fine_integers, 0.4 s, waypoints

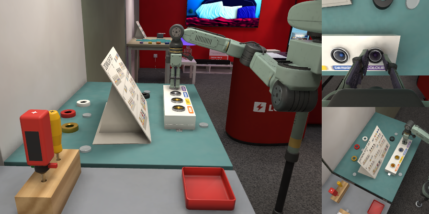R 599 -426 85, 0 0 -100, 0 -100 0, 38. Base. Camera 676 838 413, -1 -94 -34, -100 0 3
59946,-42582,8499,-31408,8,23,3787,0,0,0

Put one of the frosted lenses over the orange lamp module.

59796,-42160,9103,-31399,-58,-136,4398,0,-6,0
